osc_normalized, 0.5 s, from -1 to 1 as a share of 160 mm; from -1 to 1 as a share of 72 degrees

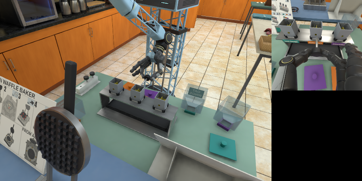R 470 284 206, 78 22 -58, 28 -96 1, 30, tips 0 -28 175, 30 98 175, 0 25 177, -30 103 173. Camera 1123 800 732, -58 -54 -61, -69 72 2

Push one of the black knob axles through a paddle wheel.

[0.060, 0.052, -0.099, 0.011, -0.029, 0.003, 0.80, 0.000, 0.000, 0.000, 0.000, 0.000, 0.000, 0.000, 0.000, 0.000, 0.000, 0.000, 0.000]
